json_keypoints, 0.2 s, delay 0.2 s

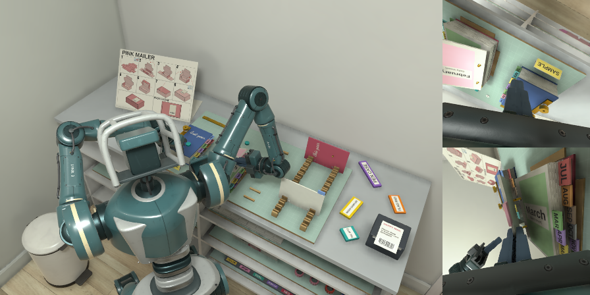R 213 -413 112, 82 46 -34, -30 -16 -94, 3. L 332 -222 147, 9 -41 -91, 76 62 -20, 0. Base. Camera -722 157 1233, 64 -34 -69, -47 -88 1
{"right": {"points": [114.5, -468.5, 153.3, 216.2, -411.3, 123.2, 209.4, -415.0, 101.7]}, "left": {"points": [320.7, -172.8, 255.5, 339.4, -215.9, 144.6, 324.2, -228.2, 148.6]}, "base": [0.0, 0.0, 0.000]}

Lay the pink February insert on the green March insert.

{"right": {"points": [116.5, -466.3, 150.5, 219.8, -408.3, 122.2, 205.2, -416.1, 83.7]}, "left": {"points": [320.7, -172.8, 255.5, 339.4, -215.9, 144.7, 324.1, -228.2, 148.7]}, "base": [-0.1, 0.1, 0.000]}
